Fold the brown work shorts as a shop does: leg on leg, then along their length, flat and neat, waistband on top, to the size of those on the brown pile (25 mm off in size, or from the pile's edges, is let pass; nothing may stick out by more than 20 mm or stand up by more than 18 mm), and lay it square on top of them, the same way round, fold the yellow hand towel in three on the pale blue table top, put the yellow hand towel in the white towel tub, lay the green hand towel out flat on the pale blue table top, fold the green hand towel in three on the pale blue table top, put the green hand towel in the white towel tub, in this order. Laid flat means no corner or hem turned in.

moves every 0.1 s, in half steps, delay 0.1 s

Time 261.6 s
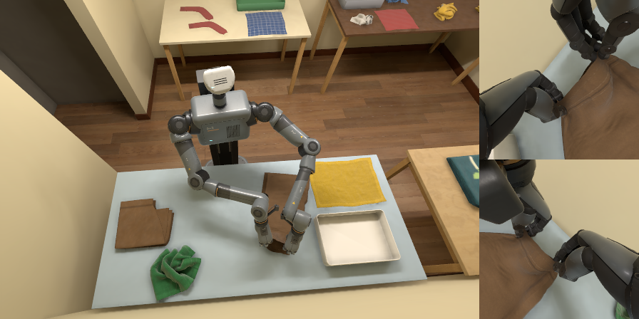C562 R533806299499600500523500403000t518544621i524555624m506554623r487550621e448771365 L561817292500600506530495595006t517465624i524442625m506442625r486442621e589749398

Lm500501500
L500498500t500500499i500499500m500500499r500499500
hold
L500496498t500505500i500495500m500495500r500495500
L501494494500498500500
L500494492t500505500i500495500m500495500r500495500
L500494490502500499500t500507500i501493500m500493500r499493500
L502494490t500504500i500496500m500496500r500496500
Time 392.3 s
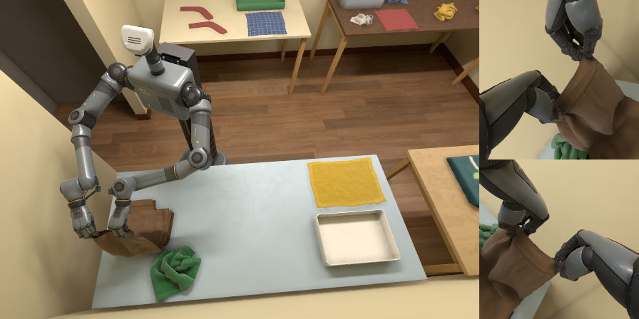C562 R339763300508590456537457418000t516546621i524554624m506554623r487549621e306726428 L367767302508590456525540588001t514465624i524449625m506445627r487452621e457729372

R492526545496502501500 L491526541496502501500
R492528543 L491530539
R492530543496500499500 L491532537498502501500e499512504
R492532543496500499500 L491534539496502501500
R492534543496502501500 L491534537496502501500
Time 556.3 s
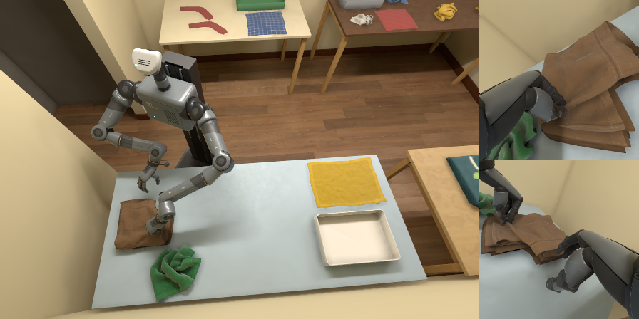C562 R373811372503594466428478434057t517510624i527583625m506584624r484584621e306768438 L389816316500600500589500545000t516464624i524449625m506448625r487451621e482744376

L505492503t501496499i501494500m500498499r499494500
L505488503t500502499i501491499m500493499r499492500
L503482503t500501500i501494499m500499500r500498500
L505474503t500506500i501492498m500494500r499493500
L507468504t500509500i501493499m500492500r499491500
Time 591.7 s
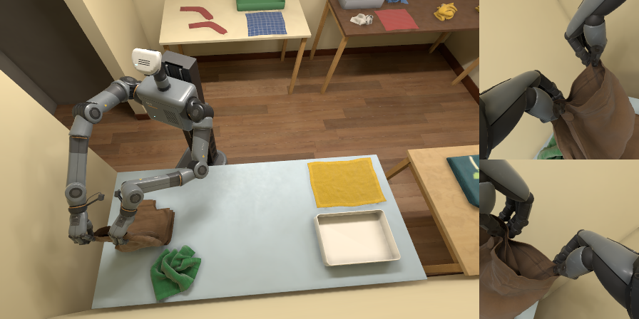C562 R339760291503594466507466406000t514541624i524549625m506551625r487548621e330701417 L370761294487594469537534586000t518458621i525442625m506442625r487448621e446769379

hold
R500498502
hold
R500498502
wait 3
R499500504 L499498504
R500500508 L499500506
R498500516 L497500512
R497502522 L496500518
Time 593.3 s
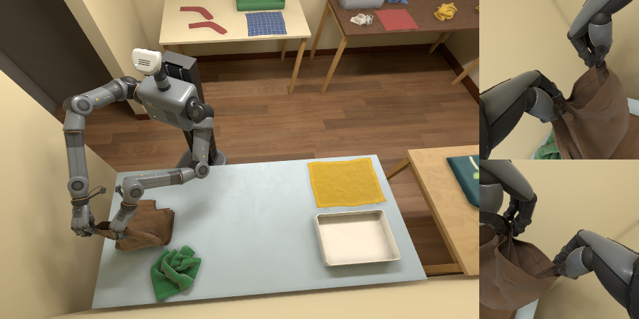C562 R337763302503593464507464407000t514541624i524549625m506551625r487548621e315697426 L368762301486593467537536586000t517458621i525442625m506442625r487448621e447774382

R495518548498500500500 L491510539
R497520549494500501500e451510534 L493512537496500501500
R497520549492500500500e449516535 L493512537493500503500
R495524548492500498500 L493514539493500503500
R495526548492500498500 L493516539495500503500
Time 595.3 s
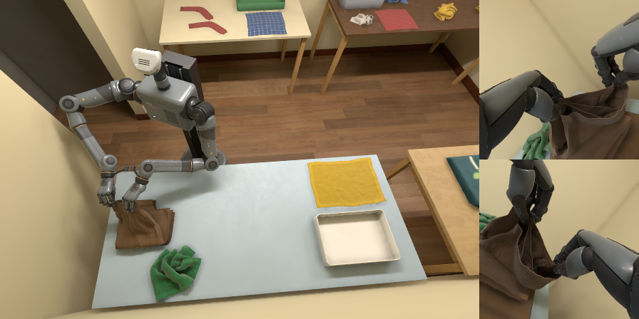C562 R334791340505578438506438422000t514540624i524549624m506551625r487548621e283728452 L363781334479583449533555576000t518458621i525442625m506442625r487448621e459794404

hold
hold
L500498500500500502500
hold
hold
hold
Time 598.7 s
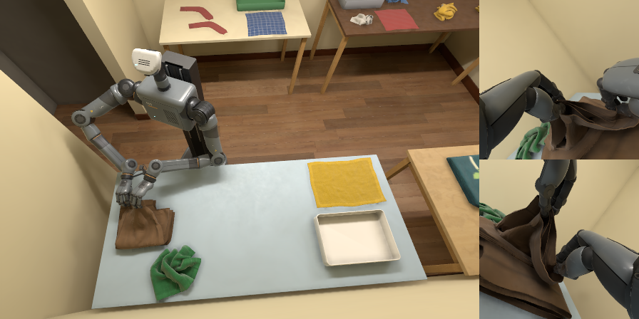C562 R343813346498571429498429429000t514541623i524551625m506553625r487552621e289747446 L365791340474576441530565570000t517458621i525442625m506442625r487448621e466799414

R500496498t503496500i501507500m500504500r500505500
R500494498t503490500i501510499m500508500r499508500
R500494502t501495501i500504500m500503500r500503500
R499492504t500492500i501508500m500508500r499508500
R498492508t499496500i500504500m500504500r500505500
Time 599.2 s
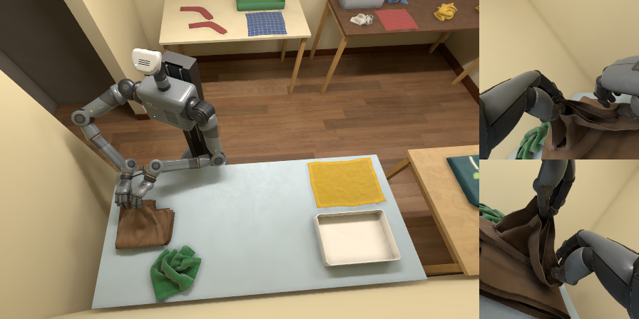C562 R343811346498571429498429429016t517531624i525563625m506563625r486562621e288746447 L365791340474576441530565570000t517458621i525442625m506442625r487448621e466799414

R500492510t499492500i501508500m500508500r499509500
R499492514t500497500i500503500m500503500r500503500
R498492516t500493500i501507500m500507500r499507500e494490507
R498494518t500496500i500503500m500504500r500503500e494488507
R497496520t500491500i501508500m500508500r499508500
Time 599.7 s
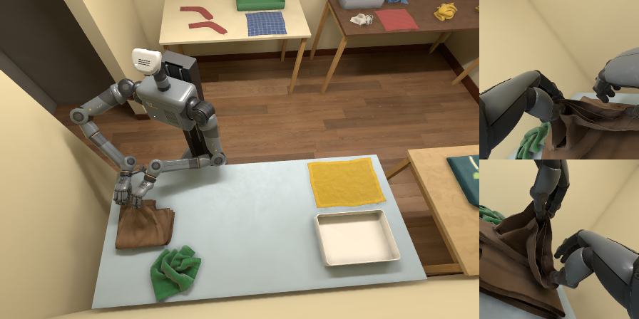C562 R343809350498571429498429429033t517522624i526572624m506572625r485572621e287744449 L365791340474576441530565570000t517458621i525442625m506442625r487448621e466798414

R497498524t500496500i500503500m500503500r500503500
R498496524t500493500i501507500m500507500r499507500
R499496522t500497500i500503500m500503500r500503500
R497498520t500493500i501506500m500507500r499507500 L500498500
R500500516t500497500i500503500m500503500r500503500
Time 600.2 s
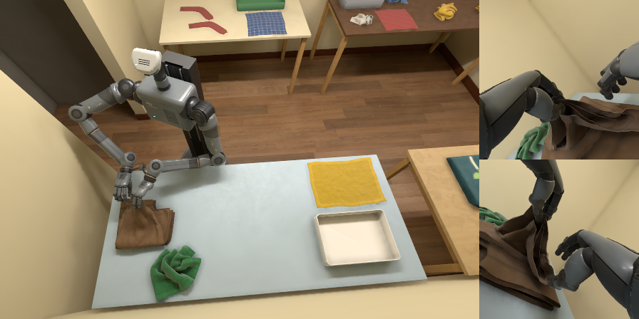C562 R342808356498571429498429429049t517514624i527580624m506580625r484580621e284743453 L365791340474576441530564570000t517458621i525442625m506442625r487448621e466798414

R500500510t500496500i500504500m500504500r500504500
R499500506
hold
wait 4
R502498499
hold
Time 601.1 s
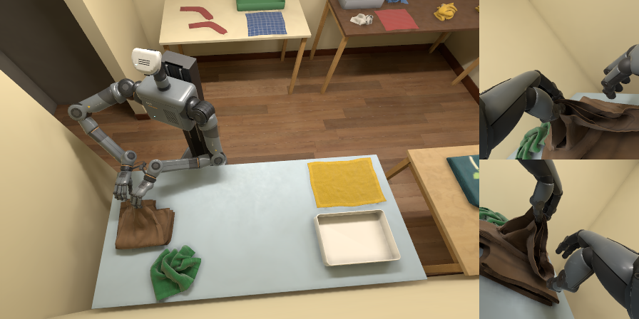C562 R342808357498571429498429429057t517510624i527583625m506584625r484584621e284743454 L365791340474576441530565570000t517458621i525442625m506442625r487448621e466798414

hold
hold
L502486492502500499500
L503472480505500497500
L503460470509500496500e486484462
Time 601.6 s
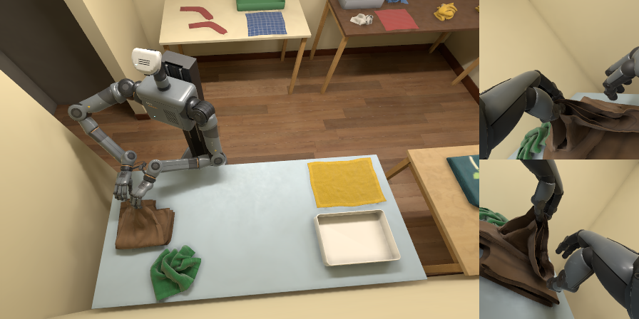C562 R342808357498571429498429429057t517510624i527583625m506584625r484584621e284743454 L366788338475578442531563571000t517458621i525442625m506442625r487448621e465798412

L503454468512500494500e482480455
L505458470510498494500
R500500500 L503468476507498496500
L503480488
hold
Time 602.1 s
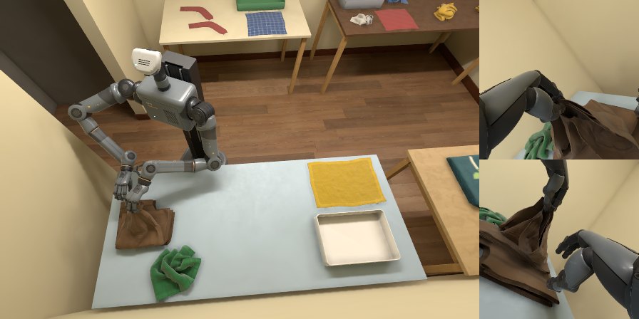C562 R342808357498571429498429429057t517510624i527583625m506584625r484584621e284743454 L366780331478583449533556576000t517458621i525442625m506442625r487448621e461794403

hold
L500498500
L500502498
L501514496
L501522494
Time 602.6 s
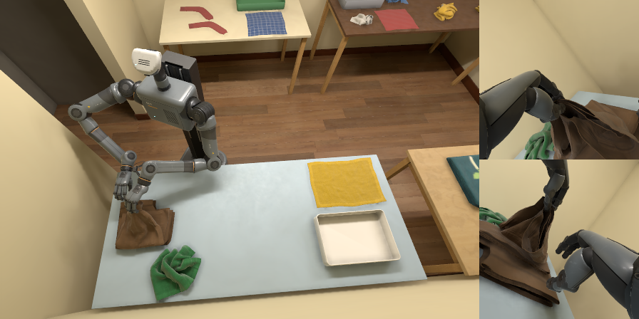C562 R342808357498571429498429429057t517510624i527583625m506584625r484584621e284743454 L367781331478583448533556576000t517458621i525442625m506442625r487448621e462794403

L500504498
L501484504
L500494502
L500512498
L500502500
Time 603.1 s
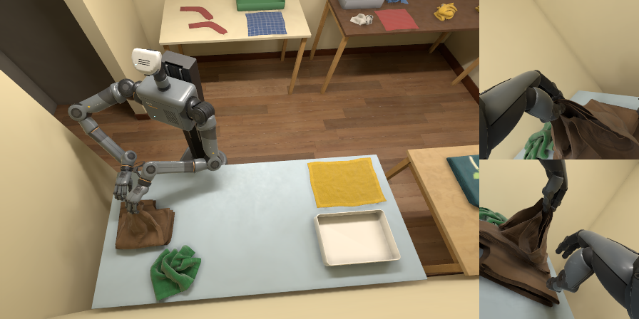C562 R342808357498571429498429429057t517510624i527583625m506584625r484584621e284743454 L367782331478583448533556576000t517458621i525442625m506442625r487448621e462794404

L499482506
L499482506
hold
L502498500
hold
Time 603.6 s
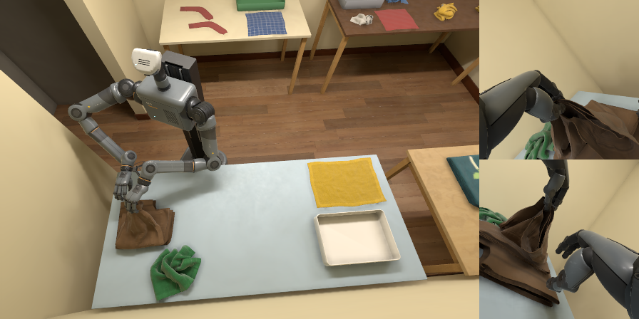C562 R342808357498571429498429429057t517510624i527583625m506584625r484584621e284743454 L366780331478583448533556576000t517458621i525442625m506442625r487448621e461794403

hold
hold
hold
hold
hold
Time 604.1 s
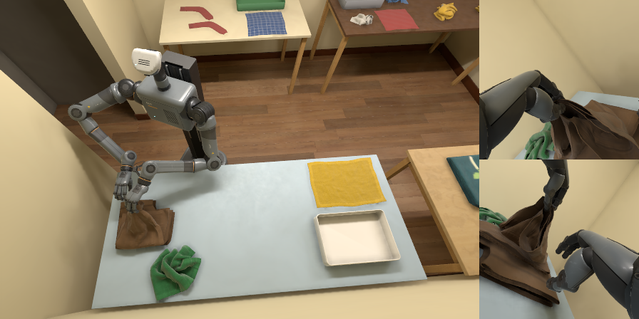C562 R342808357498571429498429429057t517510624i527583625m506584625r484584621e284743454 L367780331478583448533556576000t517458621i525442625m506442625r487448621e461794403

hold
hold
L499504506498500501500
L495512511
L494522519495502503500
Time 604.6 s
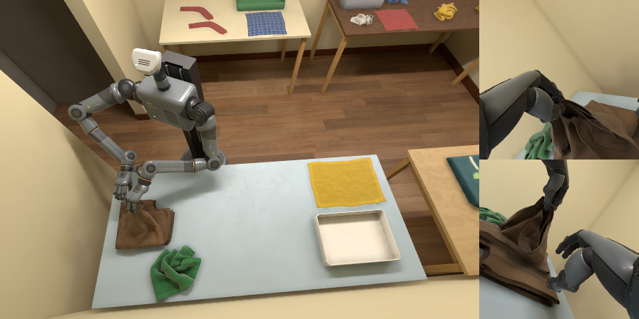C562 R342808357498571429498429429057t517510624i527583625m506584625r484584621e284743454 L366781332478582447532557576000t517458621i525442625m506442625r487448621e461795405

L493528523491502504500e516510520
L494530525491500504500
L493530523493500503500
L494524519493500503500
L494518515
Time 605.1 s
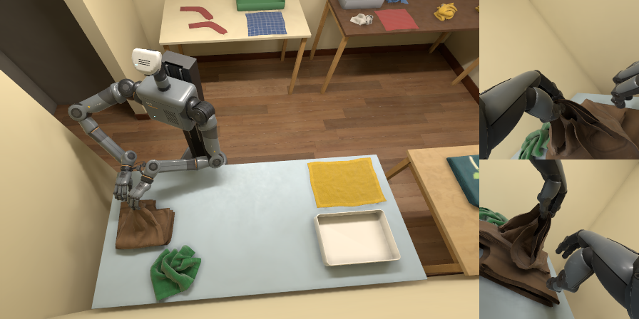C562 R342808357498571429498429429057t517510624i527583625m506584625r484584621e284743454 L364788338475577442531563571000t517458621i525442625m506442625r487448621e464798411

L498508508498502501500
hold
hold
hold
hold
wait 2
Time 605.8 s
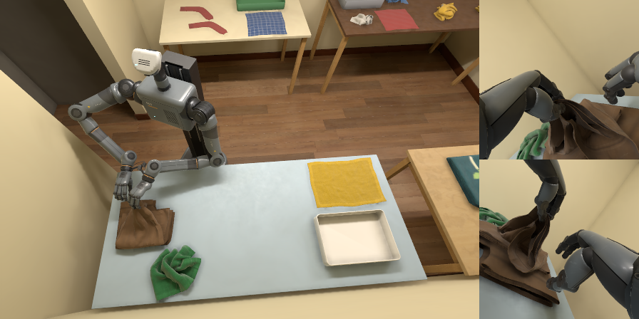C562 R342808357498571429498429429057t517510624i527583625m506584625r484584621e284743454 L364789339474577441531564570000t517458621i525442625m506442625r487448621e465798411

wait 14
R500500500500500498500
hold
R502500500500500498500
R502500500499502496500t500499500
R502500500499502494500
R502500500499502494500r500501500
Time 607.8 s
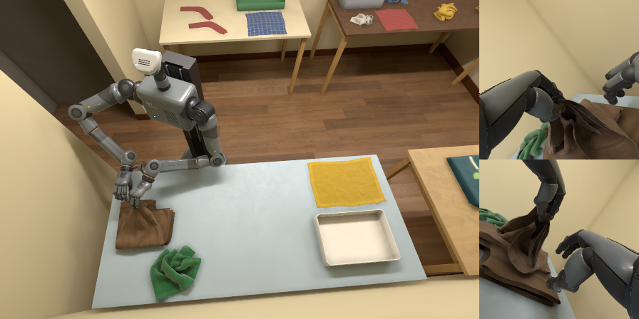C562 R342808357500571429496429429057t517510624i527583625m506584625r484584621e284744454 L364789339474577441531564570000t517458621i525442625m506442625r487448621e465798411

R504498501499502494500e501498496
R506498501500502492500
R504500501498504489500
R504500501499504487500t500499500i500501500m500501500
R506500501499504487500
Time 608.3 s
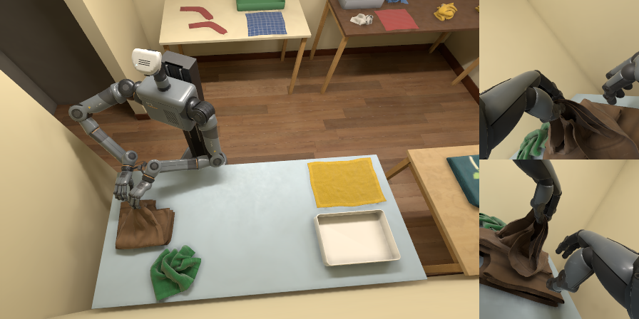C562 R344808357504570429488429430057t516510624i527583625m506584625r484584621e284745454 L364789339474577441531564570000t517458621i525442625m506442625r487448621e465798411

R506500501499504487500i500501500m500501500r500501500
R506500501499504487500i500501500m500501500
R506500499499504485500t500499500i500501500m500501500
R506500499497504485500
R506500501497504487500i500501500m500501500r500501500
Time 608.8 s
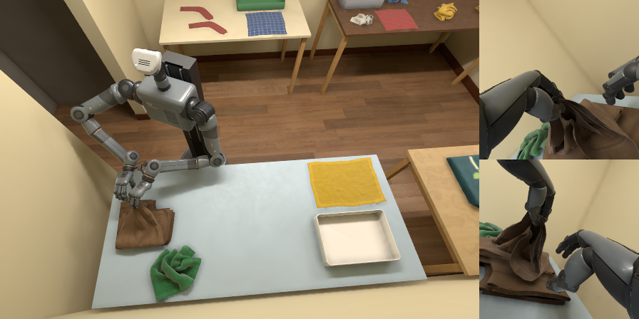C562 R345808357510569428476431431060t516509624i527585625m506585625r484585621e285748454 L364789339474577441531564570000t517458621i525442625m506442625r487448621e465798411

R504500501499504487500e503504497
R504500501499504485500t500499500i500501500m500501500
R504500499499504485500
R504500499499504487500t500499500i500501500m500501500r500501500
R504500501497504487500
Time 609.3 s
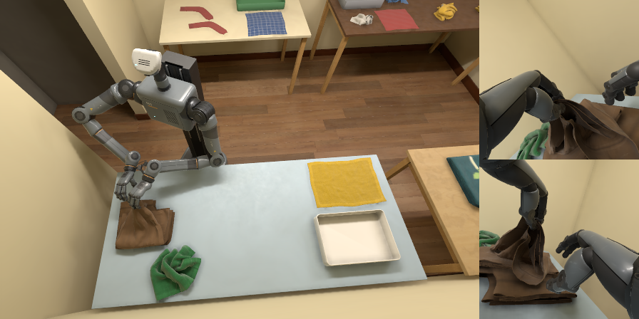C562 R347808357516566427465434433062t516508624i527586625m506586625r484586621e285750454 L364789339474577441531564570000t517458621i525442625m506442625r487448621e465798411

R504502501497504485500t501499500i500501500m500501500r500501500
R504502499497504485500
R505502497497504487500t500499500i500501500m500501500r500501500
R505502497497504487500t500499500
R505504495497504487500t500499500m500501500r500501500
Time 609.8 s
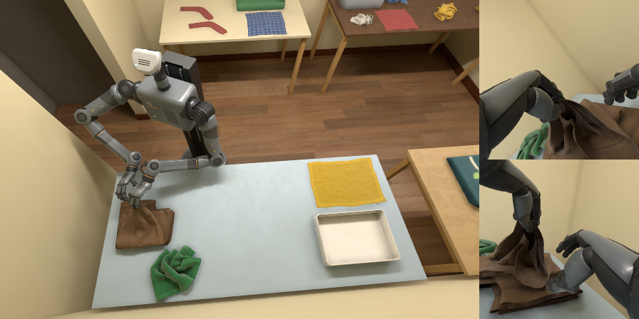C562 R348809357521561424454438437064t517507624i527587625m506587625r484587621e286754454 L364789339474577441531564570000t517458621i525442625m506442625r487448621e465798411

R505504495497504485500t500499500
R503504495497504485500t500499500i500501500m500501500r500501500
R502504492497502487500t500499500e507520506
R504504493497502487500t500499500i500501500r500501500e506524510
R504504493499504487500t500499500e508526508
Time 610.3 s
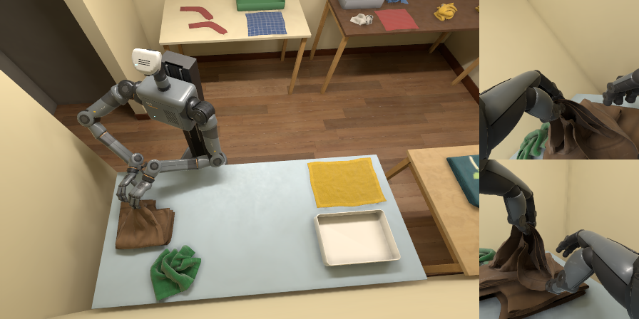C562 R349810355527556422444443440066t517506624i527588625m506588624r484588621e288759455 L364789339474577441531564570000t517458621i525442625m506442625r487448621e465798412

R502506490499504487500e509526506
R501504486498502489500e509522504
R500502484497502493500e508518502
R497502479e510520502
R496502474e511524505
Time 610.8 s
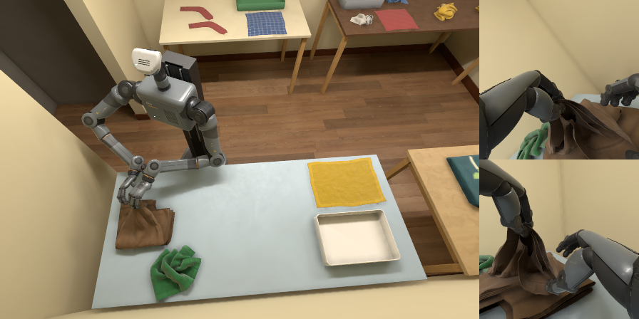C562 R350811351530552420437448442066t517505624i527588625m506588624r484589621e291765456 L364789339474577441531564570000t517458621i525442625m506442625r487448621e465798412

R496502474e512522503
R495502476e511516498
R496502481e509512498
R497502485e508512502
R498500489e505512505
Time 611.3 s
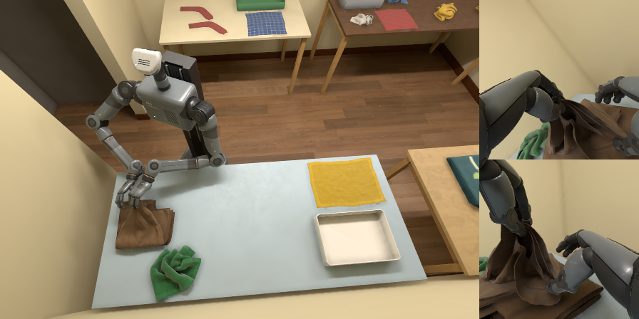C562 R349811345530552420437448442067t517505624i527588625m506588624r484589621e293769457 L364789339474577441531564570000t517458621i525442625m506442625r487448621e465798412

R499500494e505512505
Re503508505
hold
hold
hold
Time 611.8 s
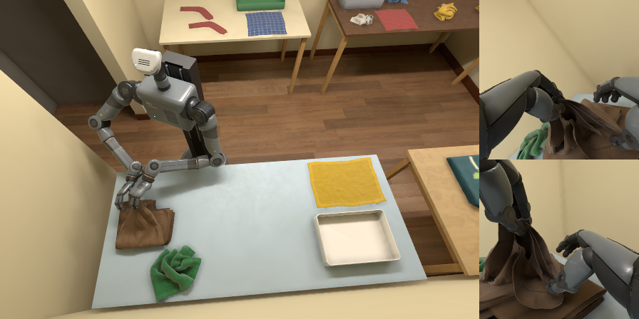C562 R348811343530552420437448442067t517505624i527588625m506588624r484589621e294771457 L364789339474577441531564570000t517458621i525442625m506442625r487448621e465798412

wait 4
R500500498
R499500494e505510503
R497500487e507514504
R498502483e508512500
R496500481e511512498
R497502479e511512498
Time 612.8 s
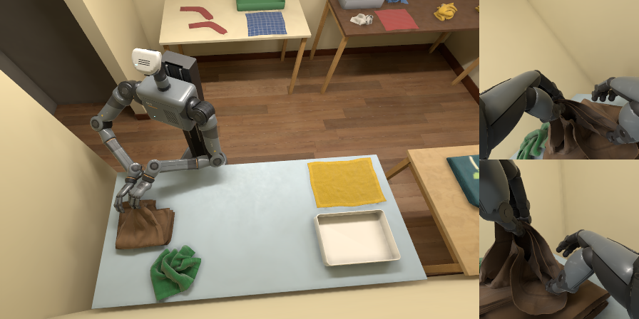C562 R348812340530552420437448442067t517505624i527588625m506588624r484589621e296774457 L364789339474577441531564570000t517458621i525442625m506442625r487448621e465798411

R495502478e511512496
R497500479500498500500e511512496
R496500481e511510496
R498500481e513512495
R499500487e513512499
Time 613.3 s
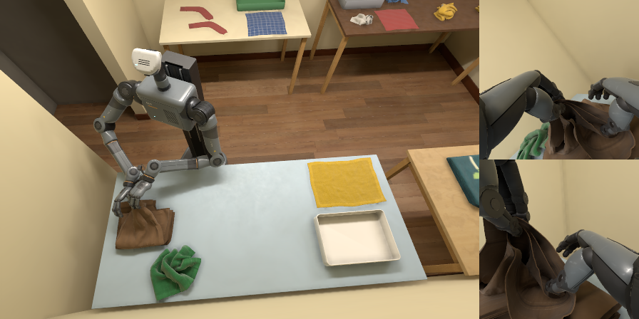C562 R347812334531553421438448442067t517505624i527588625m506588624r484589621e300777456 L364789339474577441531564570000t517458621i525442625m506442625r487448621e465798411

R498500491e510512502
R499500496
hold
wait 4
R498500500500500502500i500499500r500498500
R494498499501500504500t500501500m500499500r500499500
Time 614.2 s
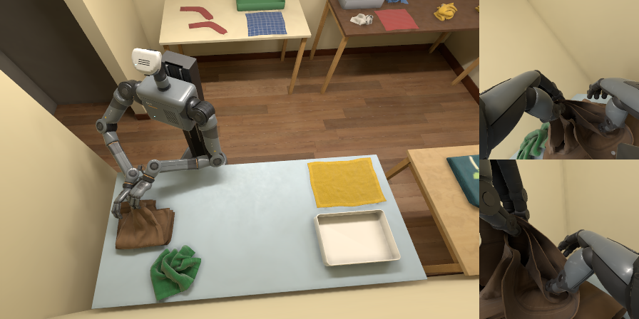C562 R346812333530553420438448442067t517505624i527588625m506588624r484589621e301779456 L364789339474577441531564570000t517458621i525442625m506442625r487448621e465798412

R491498496501500504500t500502500i500498500m500498500r500498500
R489498495501498504500t500505500i500497500r501494500
R489496495503498507500t500502500m500498500r500498500
R487494495502498509500t500504500i500497500m500498500r500496500
R487494495502498511500t500512500i499493500m500496500r500496500
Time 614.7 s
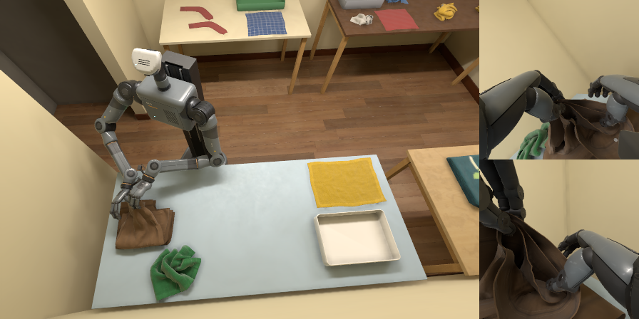C562 R344812332528555422441445440061t517508624i527585625m506586625r484584621e299777456 L364789339474577441531564570000t517458621i525442625m506442625r487448621e465798412

R485496494502498511500t500501500i500499500m500499500r500498500
R485496494502496509500t500507500i500495500m500496500r500495500
R487492495502496509500t500497500i500501500m500498500r500501500
R487490495502496509500t500499500i500499500m500498500r500499500
R487490495502496509500m500498500r500501500
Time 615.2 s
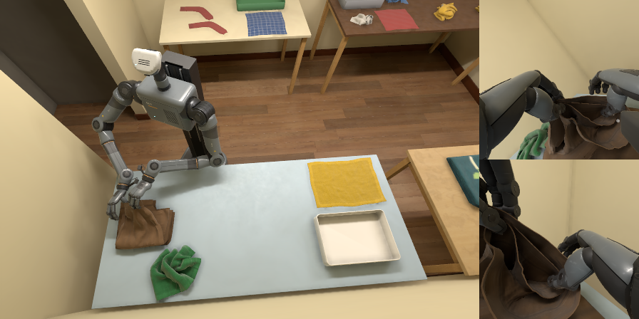C562 R340810330525559423449441438050t517514624i527580625m506582625r484580621e297774455 L364789339474577441531564570000t517458621i525442625m506442625r487448621e465798412

R489490495504496509500t500501500i500498500m500497500r500499500
R491490496504496509500t500505500i500497500m500499500r500495500
R488488497502496511500t500502500i500498500m500498500r500498500
R490488498502496509500t500505500i500497500m500498500r500495500
R490488498502494509500t500510498i500494499m500496499r500495500
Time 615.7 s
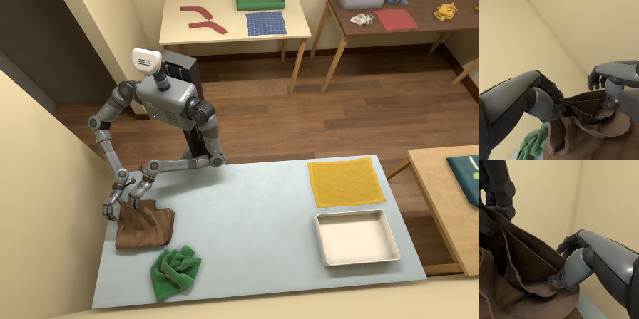C562 R336808329523563426456439434047t517516624i526578625m506579625r485577621e294770455 L364789339474577441531564570000t517458621i525442625m506442625r487448621e465798412

R491488496502494509500t500502500i500499500m500499500r500498500e489478495
R491486496502496509500r500501500
R492488498503496507500t499495501m500500501r500503500
R492488498503496507500t499497500i500500501m500499500
R494490499503496507500i500499500r500501500
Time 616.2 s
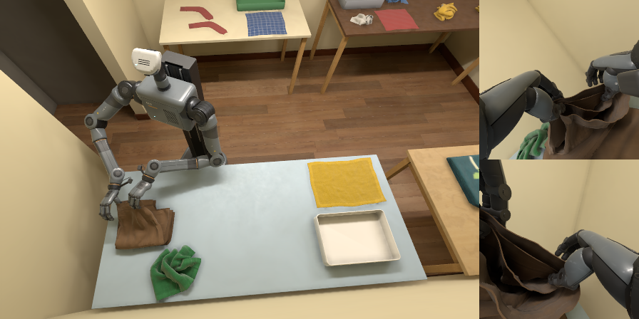C562 R334805328521567428464437431043t517517624i526576625m506577625r485576621e292765454 L364789339474577441531564570000t517458621i525442625m506442625r487448621e465798412

R496492499i500499500
R498494500500498502500
R500496500500498502500
R500498500
hold
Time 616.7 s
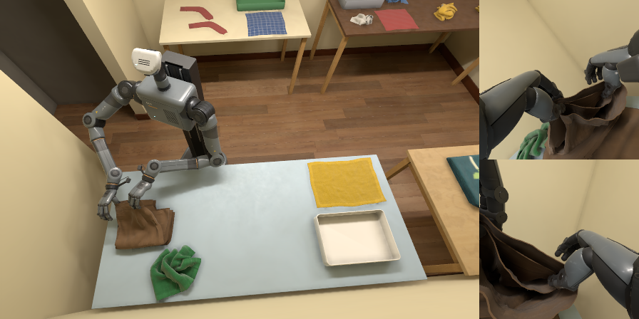C562 R333803328521568429468437430044t517516624i526575625m506577624r485576621e291764454 L364789339474577441531564570000t517458621i525442625m506442625r487448621e465798412

Rt500501500
hold
Rt500502500
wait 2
Rt499501499
R498500500500502502500t499501499m500499500r500499500
R496500499501502504500
R496500499501502504500
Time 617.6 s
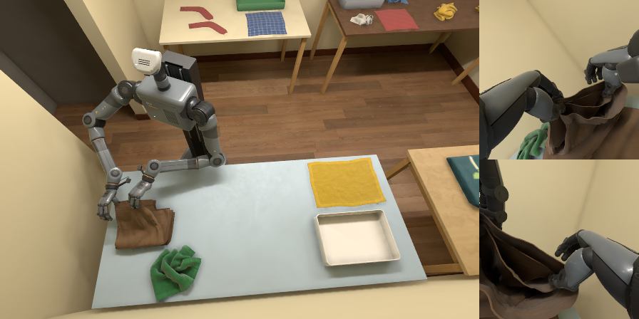C562 R333803328519568429468436430041t516518623i526575625m506576624r485576621e291764454 L364789339474577441531564570000t517458621i525442625m506442625r487448621e465798412

R496500499501502504500t500501500
R496502499501502504500t500500501r500499500
R494502499501502504500t500501501r500499500
R494502499501504506500r500501500
R496500499501504506500r500501500
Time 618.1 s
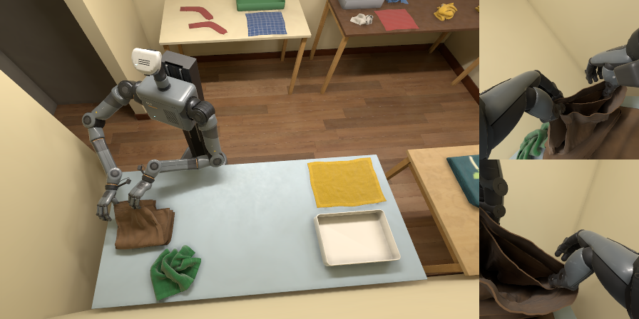C562 R331804327514570430469436430041t517518624i526575625m506576624r485575621e291763453 L364789339474577441531564570000t517458621i525442625m506442625r487448621e465798412

R496500499501502506500i500499500m500499500r500500499
R494502499501502504500r500499500
R494502499501502504500
R496500499
R498500500500502502500t498501499
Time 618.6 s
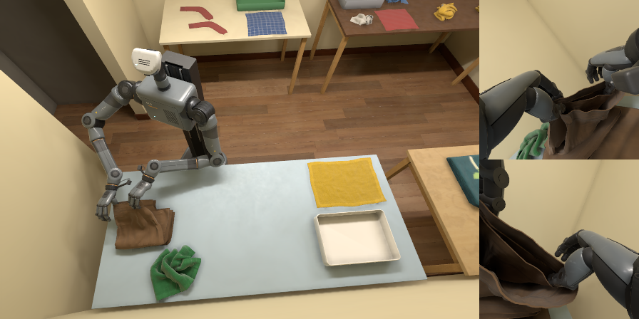C562 R330804327510571430471435430040t518519624i526575625m506575624r485575621e291763453 L364789339474577441531564570000t517458621i525442625m506442625r487448621e465798412

R498500500
hold
hold
Rt497500500
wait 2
R500500500500498502500t497500500
R500500500500496502500
R498500500500492502500
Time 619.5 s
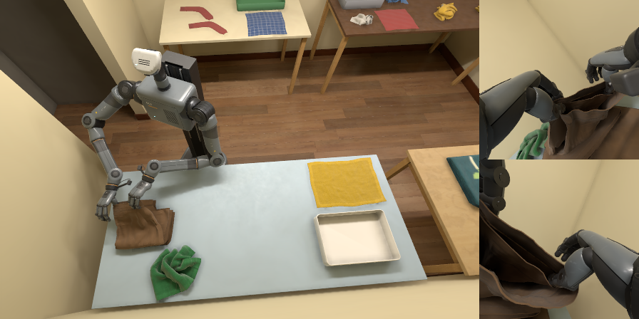C562 R330804327510570430471434430040t517519623i526575625m506575624r485575621e291763453 L364789339474577441531564570000t517458621i525442625m506442625r487448621e465798412

R500498500499490504500
R500498500501488506500
R500498498501488506500t499501500i500499500r500498500e494488499
R500498498499488504500r500499500
R500498500499486504500
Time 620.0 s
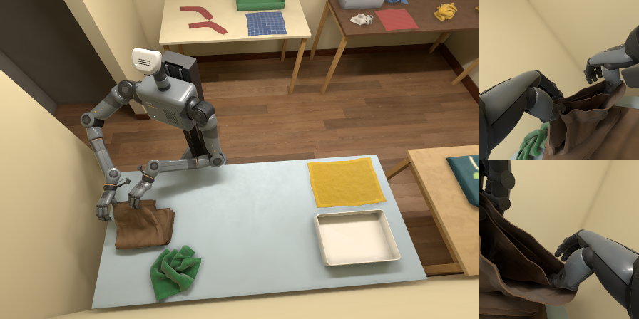C562 R331803327513571431481433428039t517519623i526574625m506575624r485574621e290761453 L364789339474577441531564570000t517458621i525442625m506442625r487448621e465798412

R500498500501486506500r500501500
R500498500501486506500t500501500i500499500r500499500
R502498499499488504500i500500499m500499500r500501500
R502500499501490504500i500501500r500501500
R502500500501492504500t499500500i500501500r500501500
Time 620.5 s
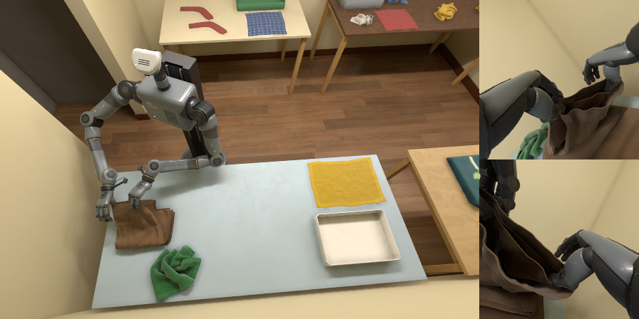C562 R332803326518571432492433427037t517520623i526573624m506574624r485574621e290761454 L364789339474577441531564570000t517458621i525442625m506442625r487448621e465798411

R500498500500494502500
hold
hold
Rt498500500
hold
Rt498499500
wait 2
R500500502t499501500r500495500
R499502504t500505499i500498500m500499500r501494500
